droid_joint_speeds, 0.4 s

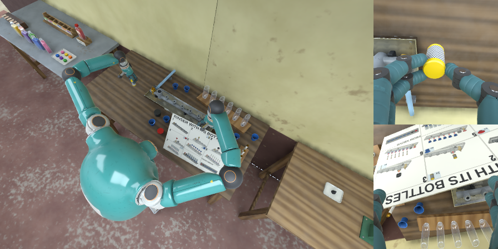R joints 113 63 -76 96 -70 97 149, 467 -170 313, 0 0 -100, 0 100 0, 126, tips 0 -75 146, 12 74 147, -12 74 147. L joints 80 104 -76 92 -76 73 106, 433 546 188, 14 2 -99, -16 99 -1, 20, tips 0 19 145, 12 -19 147, -12 -18 146. Torso joints 470. Base. Camera 38 -390 1219, 36 33 -88, 71 -70 3

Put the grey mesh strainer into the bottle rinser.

[0.00, 0.00, 0.00, 0.00, 0.00, 0.00, 0.00, 0.00, 0.000, 0.000, 0.000, 0.000, 0.000, 0.000, 0.000, 0.000, 0.000, 0.10, -0.52, 0.10, -0.15, -0.15, 0.10, -0.15, 0.95, 0.000, 0.000, 0.000, 0.000, 0.000, 0.000, 0.000, 0.000, 0.000, 0.000, 0.000, 0.000, 0.000]
